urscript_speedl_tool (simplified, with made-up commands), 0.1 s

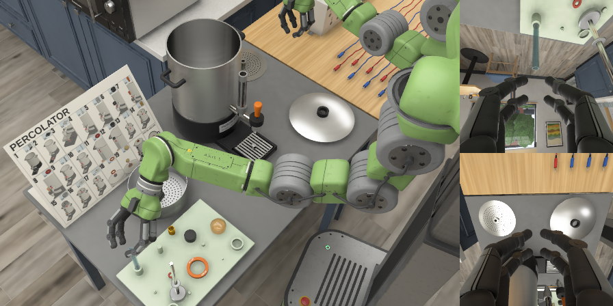R 217 986 1215, 0 100 0, 75 0 -67, 12, tips 19 -14 146, 18 14 147, -18 14 147, -18 -14 146. L -241 1058 496, -37 70 -62, 85 -1 -52, 27, tips 19 21 147, 18 -22 146, -18 -22 147, -18 21 147. Base. Camera 1256, 1 81 59, 100 -1 0

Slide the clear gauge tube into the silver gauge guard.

right: speedl(in_tool([0.000, 0.000, 0.000, 0.00, 0.00, 0.00]), a=5)
right: rq_move(231)
right: set_thumb([0.000, 0.000, 0.000])
right: set_index([0.000, 0.000, 0.000])
right: set_middle([0.000, 0.000, 0.000])
right: set_ring([0.000, 0.000, 0.000])
left: speedl(in_tool([0.000, 0.000, 0.000, 0.00, 0.00, 0.00]), a=5)
left: rq_move(200)
left: set_thumb([0.000, 0.000, 0.000])
left: set_index([0.000, 0.000, 0.000])
left: set_middle([0.000, 0.000, 0.000])
left: set_ring([0.000, 0.000, 0.000])
set_base([0.000, 0.000, 0.00])
